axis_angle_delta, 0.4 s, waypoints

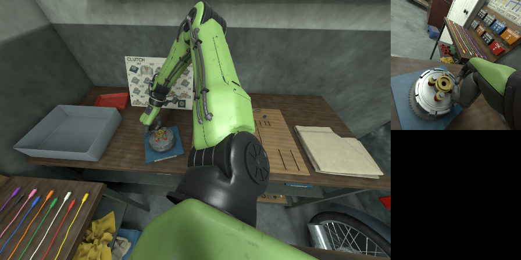R 425 -347 96, -2 4 -100, 27 96 4, 0, tips 18 36 106, 19 56 109, 7 45 62, -10 43 56. Base. Head -66 52. Camera 80 -69 611, 25 -56 -79, -91 -41 0

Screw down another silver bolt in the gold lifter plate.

position: 0.0 -0.1 0.0; rotation: 0.27 0.20 -0.94 15.4; thumb: 0.0 0.3 -0.1; index: 0.1 -0.5 -0.3; middle: 0.0 0.0 0.1; ring: 0.0 0.0 0.1
base: 0.0 0.0 0.0
